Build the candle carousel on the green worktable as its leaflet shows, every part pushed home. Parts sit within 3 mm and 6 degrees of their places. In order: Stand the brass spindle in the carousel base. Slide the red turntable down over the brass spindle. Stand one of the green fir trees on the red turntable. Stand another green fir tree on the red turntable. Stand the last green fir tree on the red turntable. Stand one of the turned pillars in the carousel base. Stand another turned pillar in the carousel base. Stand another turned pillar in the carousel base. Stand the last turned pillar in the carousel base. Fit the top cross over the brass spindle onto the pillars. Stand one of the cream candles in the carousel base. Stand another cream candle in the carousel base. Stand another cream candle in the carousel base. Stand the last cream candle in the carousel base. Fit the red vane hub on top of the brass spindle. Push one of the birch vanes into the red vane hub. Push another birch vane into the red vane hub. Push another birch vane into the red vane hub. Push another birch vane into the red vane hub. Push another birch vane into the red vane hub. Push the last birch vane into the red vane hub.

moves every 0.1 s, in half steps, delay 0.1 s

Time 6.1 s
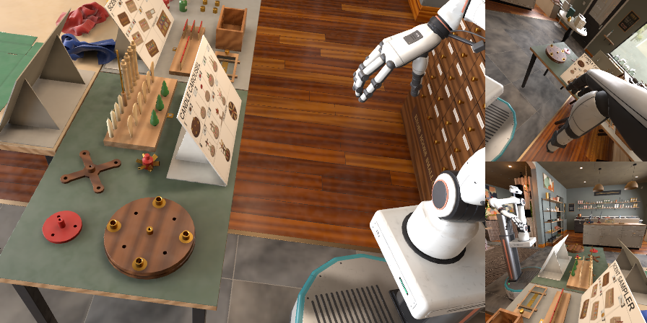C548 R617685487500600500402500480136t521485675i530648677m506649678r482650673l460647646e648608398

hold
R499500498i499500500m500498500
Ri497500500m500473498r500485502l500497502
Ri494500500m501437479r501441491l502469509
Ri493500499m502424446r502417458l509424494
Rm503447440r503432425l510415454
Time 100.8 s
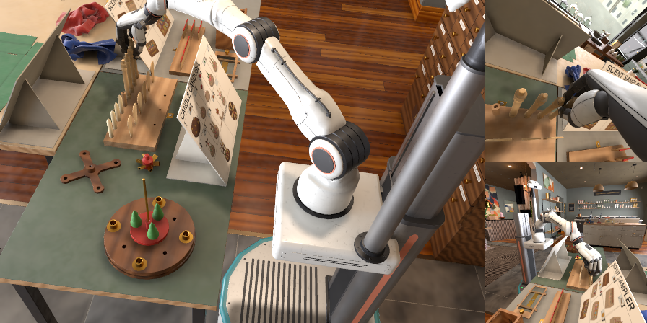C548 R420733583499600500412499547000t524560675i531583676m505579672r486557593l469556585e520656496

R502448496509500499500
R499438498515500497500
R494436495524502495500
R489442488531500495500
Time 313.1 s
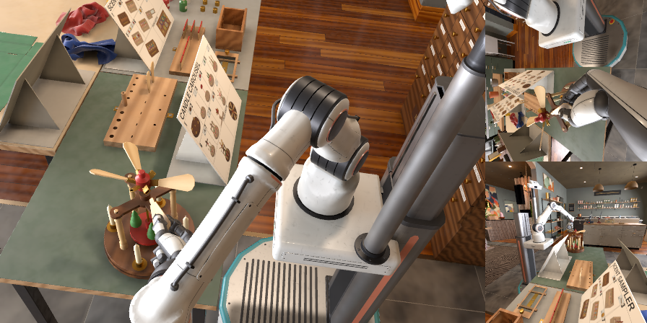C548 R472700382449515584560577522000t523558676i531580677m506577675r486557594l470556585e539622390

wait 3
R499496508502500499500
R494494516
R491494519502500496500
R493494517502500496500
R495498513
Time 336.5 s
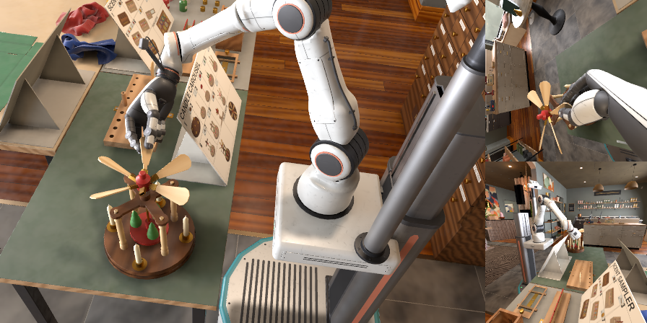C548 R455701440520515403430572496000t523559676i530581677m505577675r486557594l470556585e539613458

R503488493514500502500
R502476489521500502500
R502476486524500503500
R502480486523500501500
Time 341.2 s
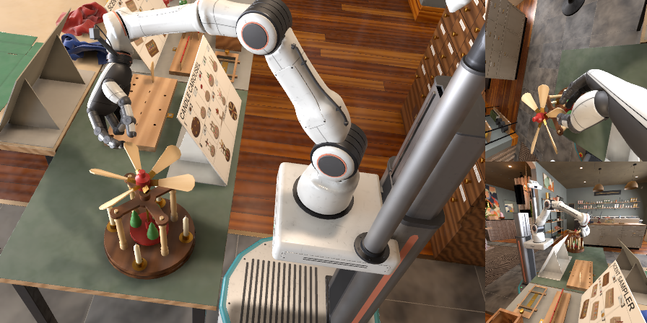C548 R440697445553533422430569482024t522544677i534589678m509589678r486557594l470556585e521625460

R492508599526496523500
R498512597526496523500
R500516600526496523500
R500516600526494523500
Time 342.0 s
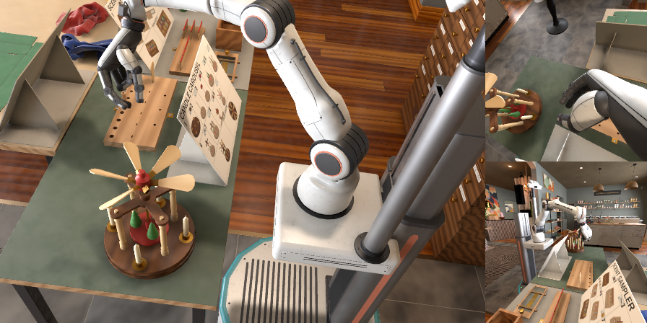C548 R437705489541572444412548497024t521544677i534589678m509590678r486557594l470556585e523627471

R504522598524496517500
R503522596522496517500
R504524598522496517500
R502524599523496515500
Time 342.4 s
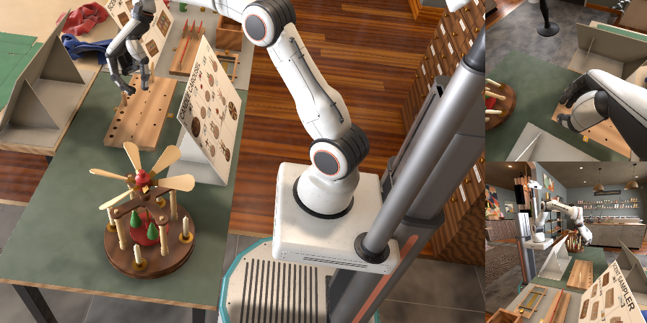C548 R437710509534583456408538501024t521544677i534589678m509590678r486557594l470556585e524630477

R503522596523496515500
R504524595523496515500
R505524597525494514500
R504524595525494514500
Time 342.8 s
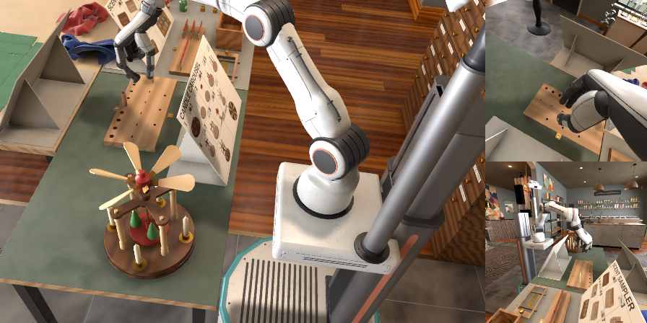C548 R436716531526592471404528503024t521544677i534589678m509590678r486557594l470556585e525634483

R501524595524494517500
R501526595526494519500
R503526594527494517500
R503528594528492519500
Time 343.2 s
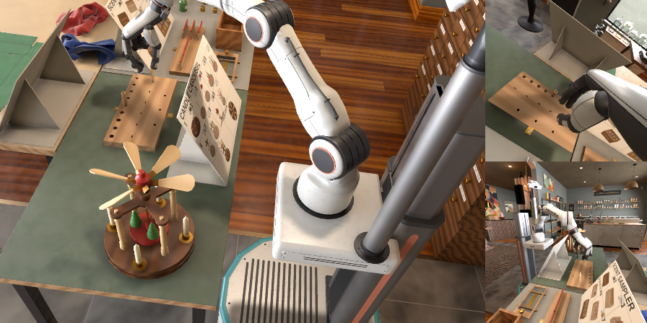C548 R436723556515598490401515501024t521544677i534589678m509590678r486557594l470556585e526640489

R503536591530492518500
R504544585529494516500
R503560559521496512500
R504572534513498508500
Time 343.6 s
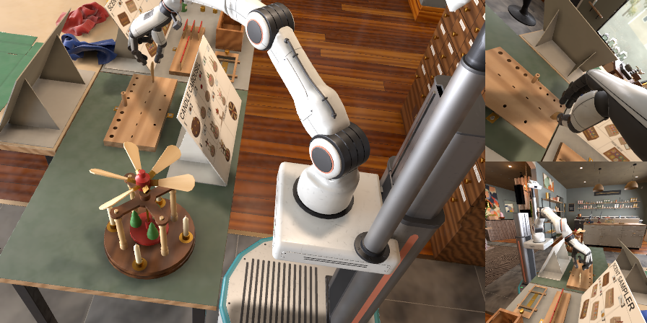C548 R436731576504599510400504498024t521544677i534589678m509590678r486557594l470556585e528645495

R503568510508500504500
R501550502
R500526497
hold
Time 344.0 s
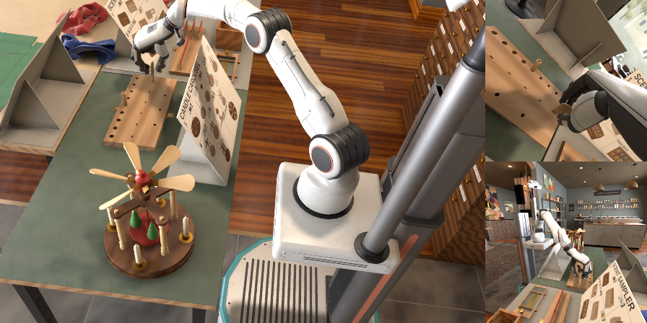C548 R436745580502599514400502498024t521544677i534589678m509590678r486557594l470556585e527650498

R502498496
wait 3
R500496497
hold
R500496497
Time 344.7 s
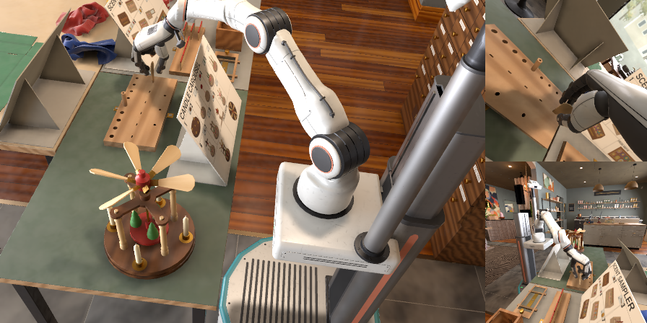C548 R436745579501599514400502498024t521544677i534589678m509590678r486557594l470556585e527650498

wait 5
R499498498
R499498498500498503500
hold
R502498499
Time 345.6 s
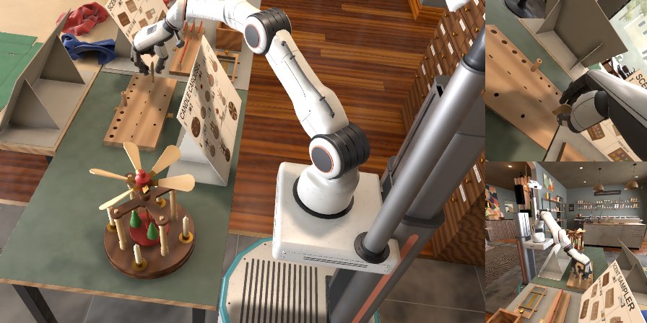C548 R435745579501599514400501497024t521544677i534589678m509590678r486557594l470556585e527650498

hold
hold
Rt500504501i498497500m499497501
Rt500505500m499496499
Rt500506500m499495499
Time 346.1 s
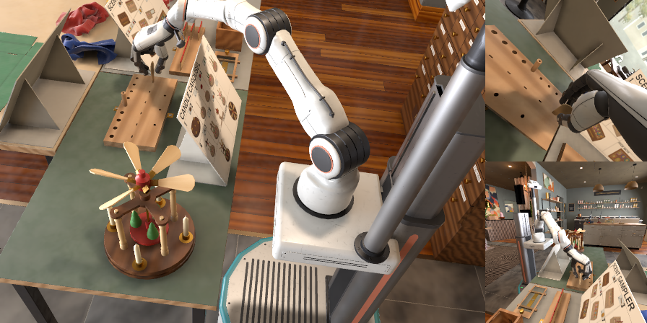C548 R435745579500599514400501497024t521544677i534589678m509590678r486557594l470556585e527650498

Rt501508499i498497500m499495498
Rt501508499m499495499
Rt501508499i499497500m499495499
Rt501507499i500495499m499495499
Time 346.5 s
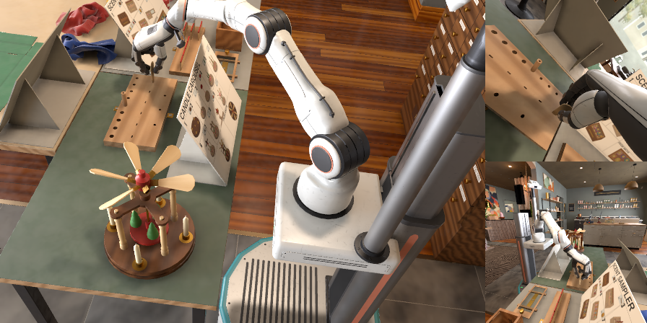C548 R435745579500599514400501497008t522554676i530584678m508582677r486557594l470556585e527650498

Rt501505499i500495499m499495498
Rt501505499i500495499m499495498
Rt501506498i499494498m499494497
Rt500507497i499494498
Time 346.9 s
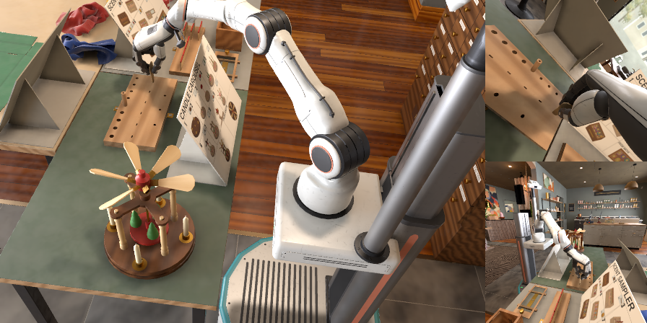C548 R435745579500599514400501497000t523558676i531581678m506578675r486557594l470556585e527650498

Rt500508497i499494498m500494497
Rt500507498i500497499m500497499
R502492499t500505498i500498499m500498499
R500486500
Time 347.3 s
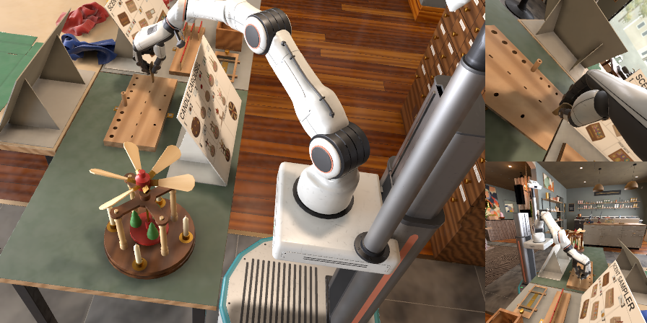C548 R435745579500599514400501497000t523558676i530579677m505576675r486557594l470556585e527650498

R500482500t500505499
R502482499t500505499
R502482499
R500482497
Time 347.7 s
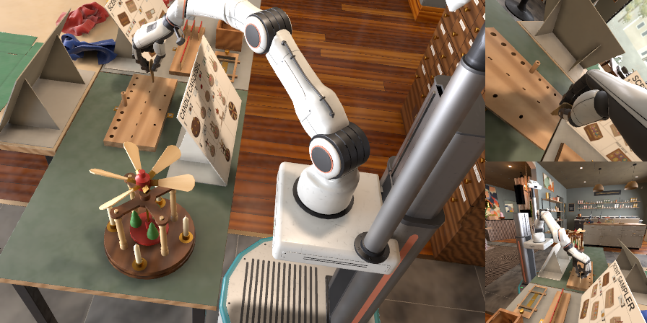C548 R435742580500599514400501497000t523558676i530580677m505576675r486557594l470556585e527650498

R500478497
R502474496
R503480498
hold
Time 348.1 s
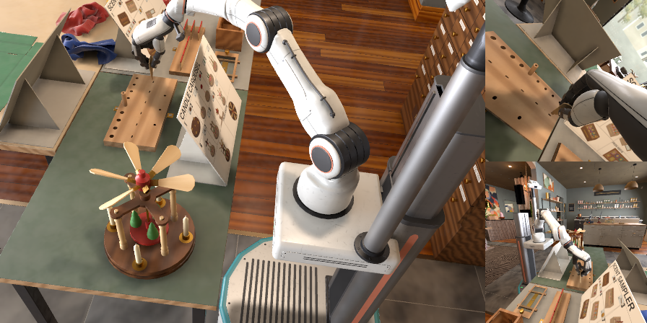C548 R435739580500599514400501497000t523558676i530580677m505576675r486557594l470556585e528648497

hold
hold
R499480488500498497500
R495462476502492496500
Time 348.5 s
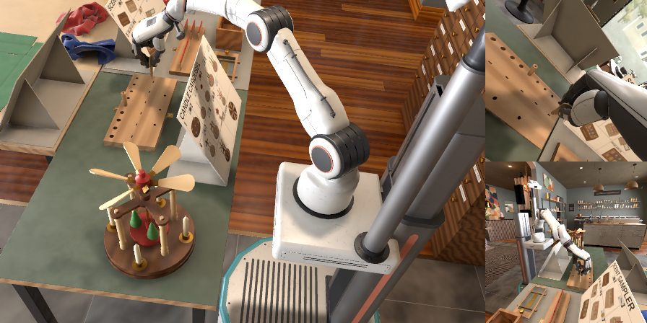C548 R435738580500599514400501497000t523558676i530580677m505576675r486557594l470556585e528648497

R484460447503484490500
R479472422502476486500
R476480404502470482500
R477484396503468480500
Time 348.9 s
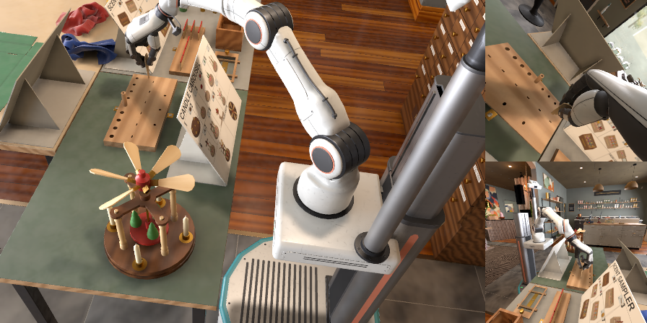C548 R432731569505599516401507486000t523558676i530580677m505576675r486557594l470556585e526643492

R479486392503468480500
R480488389502468479500
R481490388502468479500
R483492387503468480500
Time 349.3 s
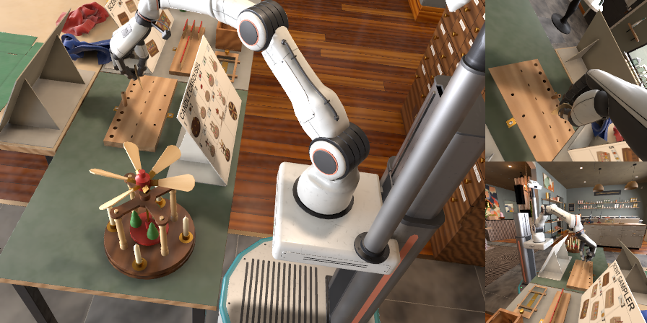C548 R428728547514597521410521463000t523558676i530580677m505576675r486557594l470556585e521638483

R485490386503468480500
R485490386502470482500
R483494384503472483500
R483492387502472486500
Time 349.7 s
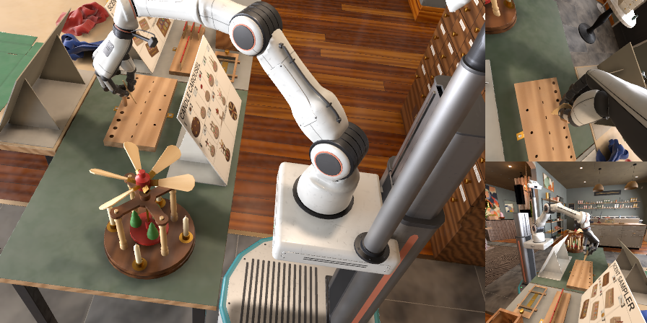C548 R424727523521593529425535444000t523558676i530580677m505576675r486557594l470556585e517634472

R483494387502474486500
R483494387501474487500
R486496387501476487500
R487496386500476490500
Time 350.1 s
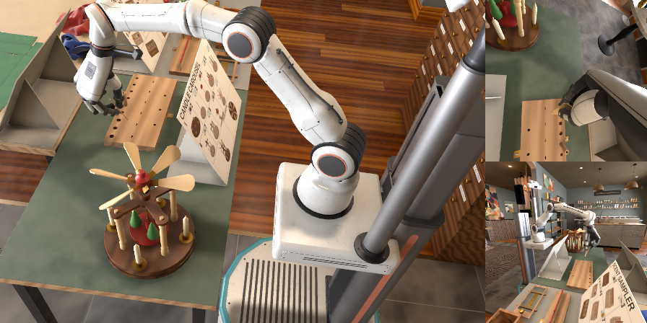C548 R420725500524590536441543432000t523558676i530580677m505576675r486557594l470556585e513632462

R487496389501478492500
R488496390501478492500
R491496388501480492500
R493496390500480493500
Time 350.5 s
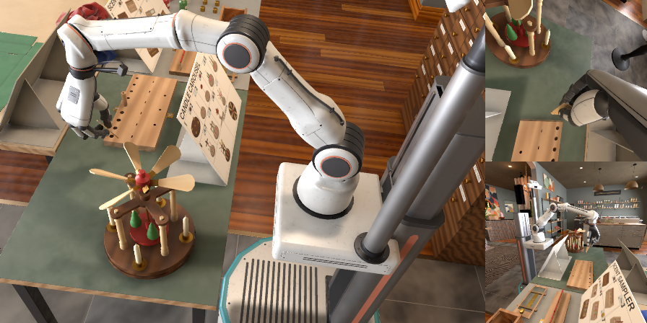C548 R417725476523588542457548423000t523558676i530580677m505576675r486557594l470556585e510632452

R494494389500480493500
R495496390501480494500
R497494389502480496500
R500492390501480494500
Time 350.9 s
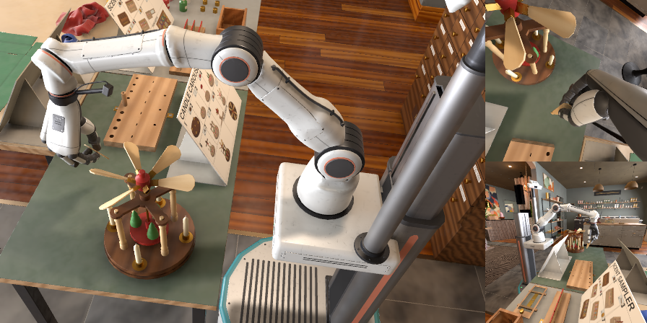C548 R415724452520586547472551419000t523558676i530580677m505576675r486557594l470556585e507633441

R501490388499482496500
R504488392500482497500
R506486392502480499500
R509484393503478498500
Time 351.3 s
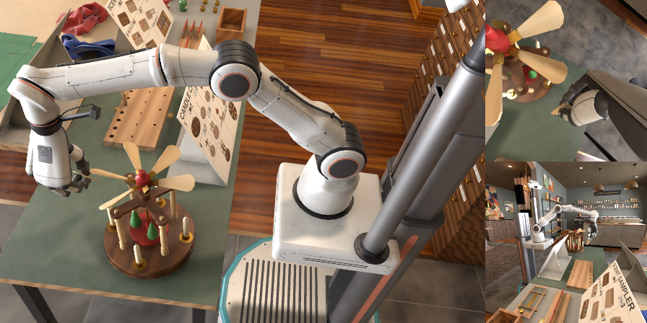C548 R415722428516584551486553416000t523558676i530580677m505576675r486557594l470556585e506634430

R516482392504478495500
R522482393504478495500
R530482395507476495500
R541482399511474495500
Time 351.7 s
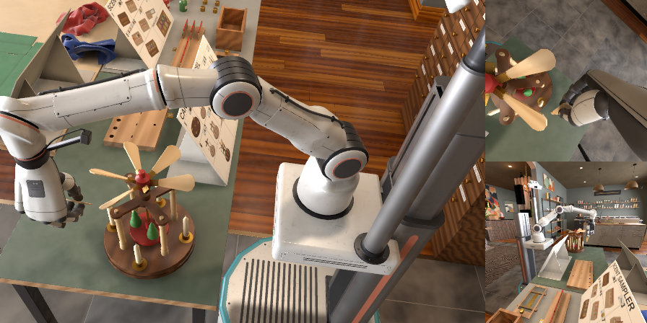C548 R417719404509582556502556417000t523558676i530580677m505576675r486557594l470556585e505637419

R553482408514472492500
R560484418517470490500
R564486435520470490500
R566490448522472489500
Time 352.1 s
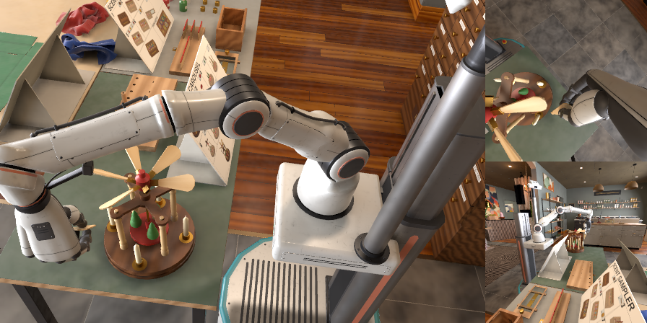C548 R427715384500576565522564426000t523558676i530580677m505576675r486557594l470556585e509638406

R566490462522474489500
R568490471523474488500
R566488480523476488500
R566488485526476489500
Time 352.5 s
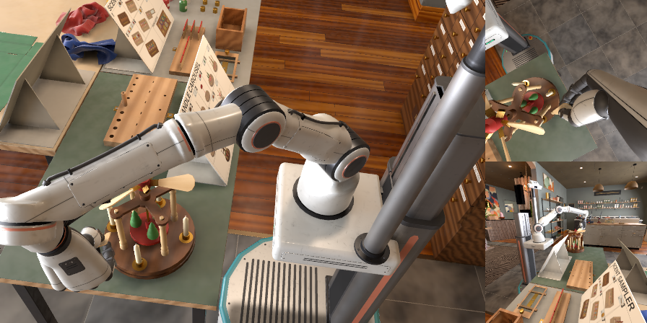C548 R440712375489564576541572445000t523558676i530580677m505576675r486557594l470556585e515636397

R565488491527476490500
R564486493527476490500
R562484500527478490500
R560482501529478489500
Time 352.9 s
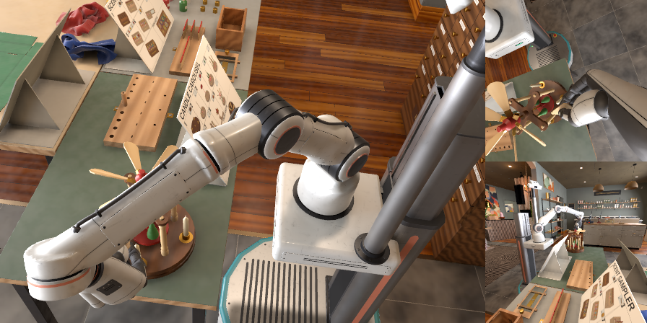C548 R453709372477550584555577469000t523558676i530580677m505576675r486557594l470556585e523633391

R557482504530478491500
R555482508529478492500
R553480512529478492500
R548478515530478493500
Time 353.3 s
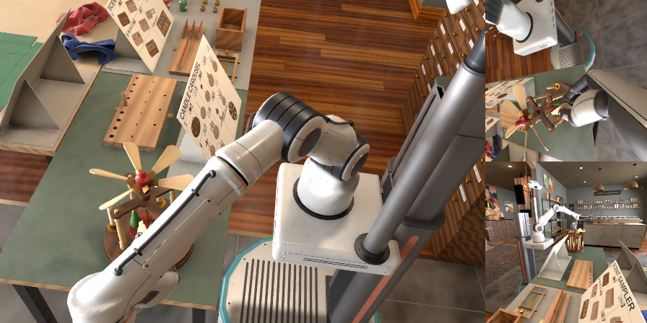C548 R465704373464534587563577496000t523558676i530580677m505576675r486557594l470556585e530629388

R544480520528478495500
R534484527524482495500
R514494537518490497500
R496504542509496499500
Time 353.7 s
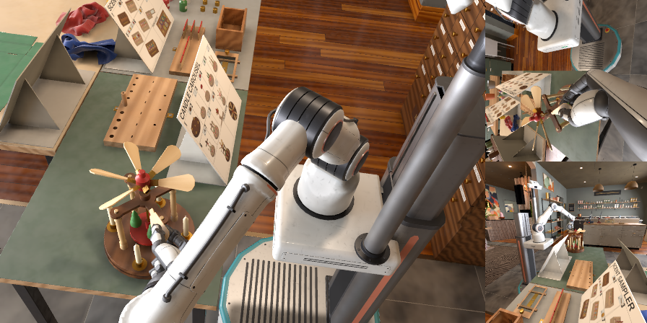C548 R473699376450519584565573522000t523558676i530580677m505576675r486557594l470556585e538625387

R492504530
R497500512
R501500502
hold
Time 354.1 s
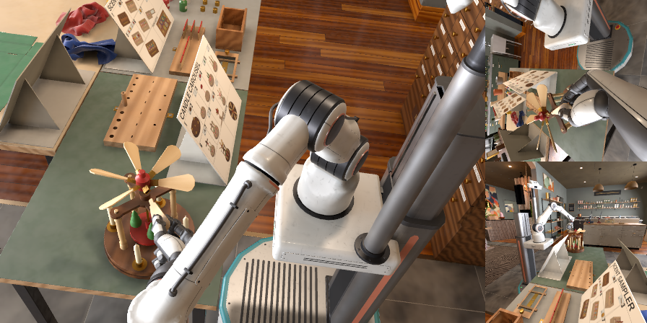C548 R472700382448516584564572527000t523558676i530580677m505576675r486557594l470556585e538624389

hold
hold
R502500506
hold
R502500506
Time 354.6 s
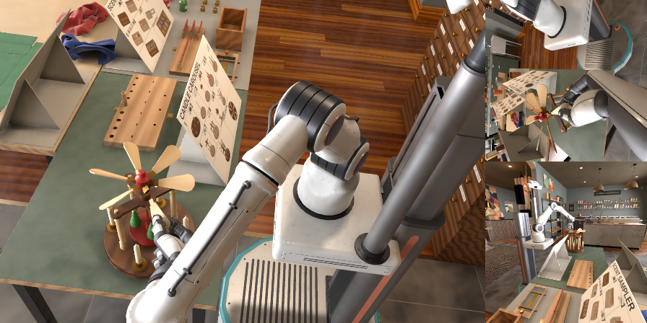C548 R472700382448516584565572526000t523558676i530580677m505576675r486557594l470556585e538624389

hold
R501498502
hold
hold
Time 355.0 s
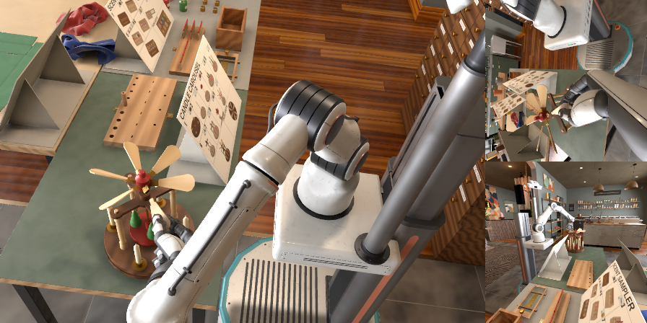C548 R472700382448516584565572526000t523558676i530580677m505576675r486557594l470556585e538624389

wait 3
R493496515505504507500
R486496525505506511500
R487498524503504508500
R493498515
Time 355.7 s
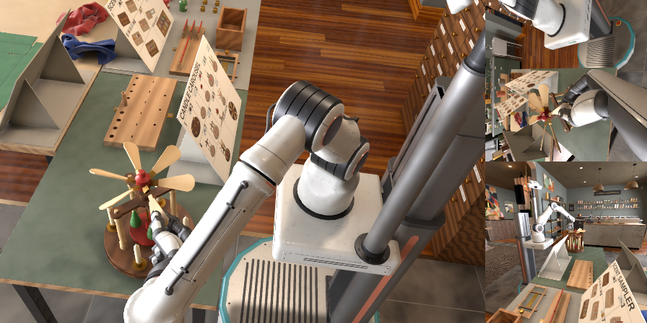C548 R470700385450512586562574527000t523558676i530580677m505576675r486557594l470556585e537624389

R497500510
R499502508
R500504507
R502504506
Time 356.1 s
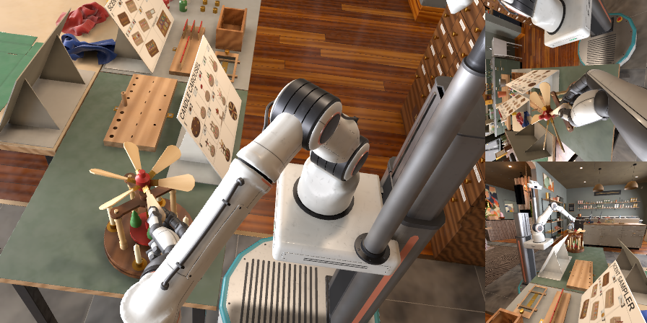C548 R469700387450511586562574527000t523558676i530580677m505576675r486557594l470556585e536624390

R501504504497500500500
R499500506494500499500
R499488508487500495500
R498478511479500491500
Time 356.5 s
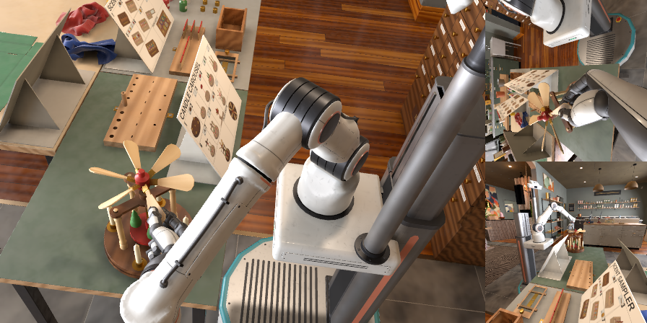C548 R469701388450512586562575525000t523558676i530580677m505576675r486557594l470556585e536623391

R495474513477500489500
R495480513481500491500
R497488510488502497500
hold
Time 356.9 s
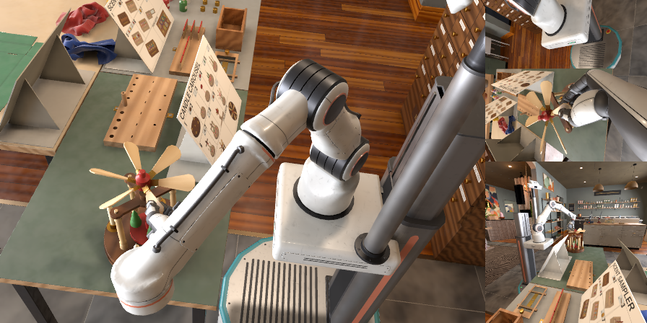C548 R468698390451528583567573515000t523558676i530580677m505576675r486557594l470556585e539618397

R501498502500500500500
hold
hold
hold
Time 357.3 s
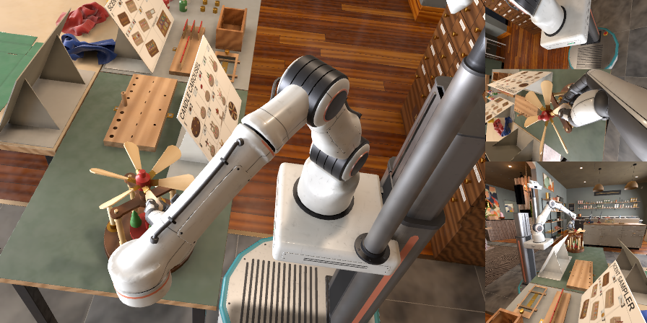C548 R467697390452530582567573513000t523558676i530580677m505576675r486557594l470556585e539618398

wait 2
R514504510501486502500
R526508519505472504500
R532504521502468503500
R528500522499468498500
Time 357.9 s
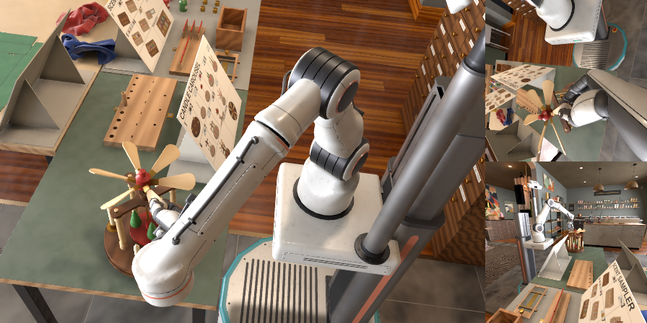C548 R469698392443528578565573521000t523558676i530580677m505576675r486557594l470556585e543615400

R525498524498470497500
R523498525498470497500
R520496528496470498500
R515496528496472498500
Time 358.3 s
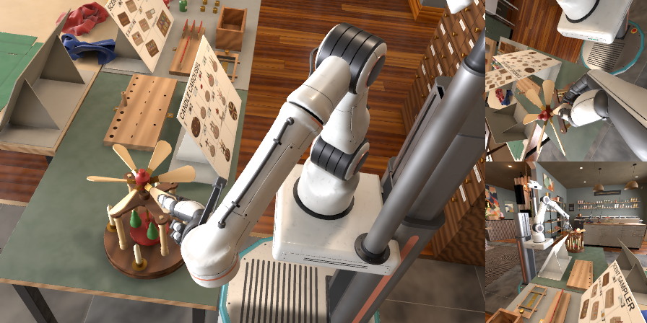C548 R474699396426528562558573536000t523558676i530580677m505576675r486557594l470556585e555608410

R506494523497484495500
R497494512494496492500
R492496506494502492500
R493498507
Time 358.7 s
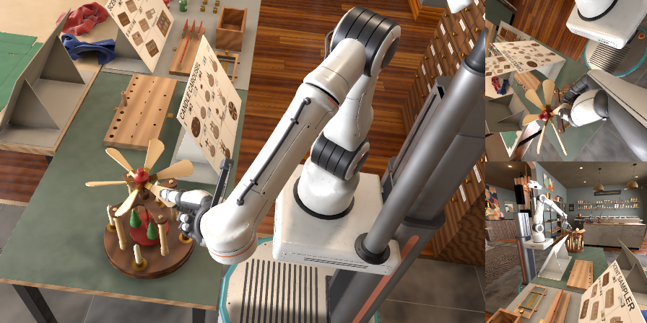C548 R475698399420532550555573541000t523558676i530580677m505576675r486557594l470556585e562604418

R496502508502500503500
R498508504506500508500
R503512500508500511500
R504512499510500510500
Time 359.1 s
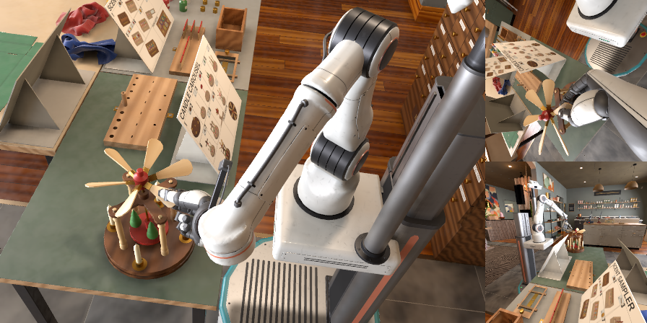C548 R474699400419530551553573542000t523558676i530580677m505576675r486557594l470556585e561604418

hold
hold
hold
hold
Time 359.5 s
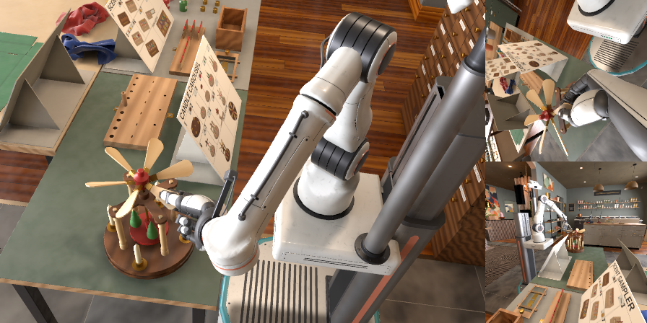C548 R474700400418525552551574545000t523558676i530580677m505576675r486557594l470556585e559605415

Rt500504499i500498499
Rt500501500i500499500m500499500
Rt500499500i500501500m500501500
Rt500499500i500502500m500502500
Rt500499500i500503500m500503500
Rt500498500i500503500m500503500
Rt500493500i500506501m500506501
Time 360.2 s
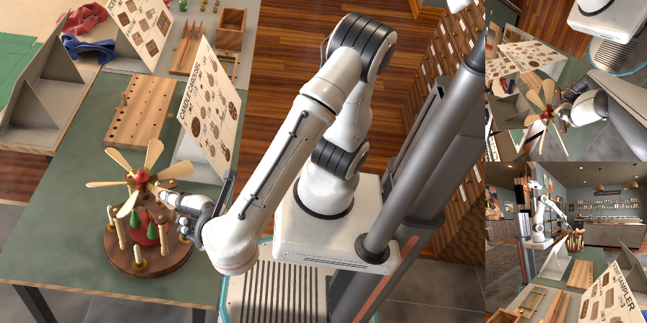C548 R474700400418525552551574545003t523556677i530582677m505578675r486557594l470556585e559605415

R504498499t499489500i502507501m501509502
R520494490i502505500m503507502
R535488480i502501500m503504502
R543486474i502500500m502502501
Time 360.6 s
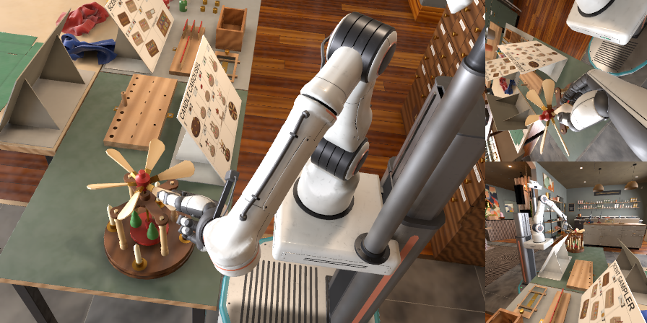C548 R476700399418525552551573545020t522546677i532589678m506587677r486557594l470556585e560605415

R546486475t500499500
R547484473
R549484472
R548484471
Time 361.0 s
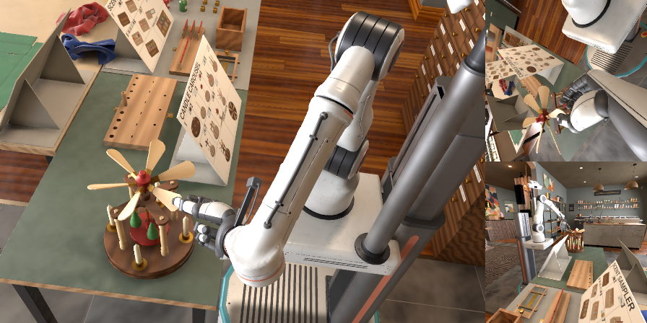C548 R486697392418525552551574545023t522544677i534589678m508589678r486557594l470556585e563604416

R545486473
R530490483
hold
hold
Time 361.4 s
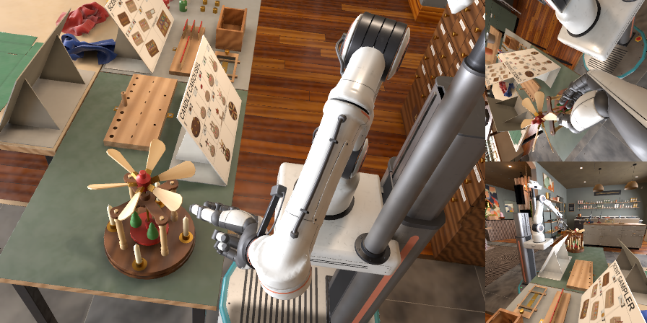C548 R495694387418525551551574545023t522544677i534589678m508589678r486557594l470556585e566604415

hold
hold
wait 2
R498500501
hold
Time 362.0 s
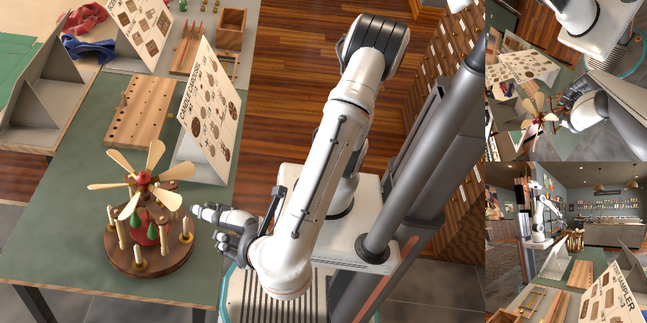C548 R495694387418525552551574545023t522544677i534589678m508589678r486557594l470556585e565604415

hold
hold
hold
hold
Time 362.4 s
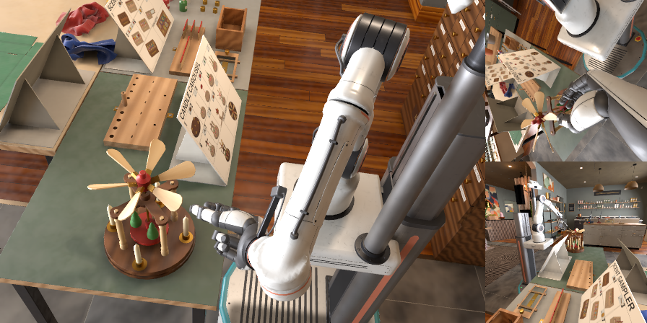C548 R494694387418525552551574545023t522544677i534589678m508589678r486557594l470556585e565604415

hold
hold
hold
hold
